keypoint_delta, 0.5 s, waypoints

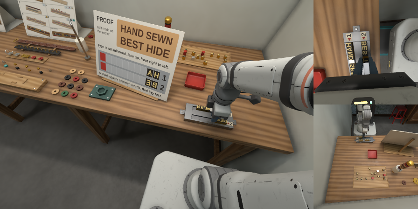R 235 488 272, 11 99 -3, -23 0 -97, 17. Base. Camera 541, 0 83 56, 100 0 0

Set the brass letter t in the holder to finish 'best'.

R502511500498501493502501507 B500500500
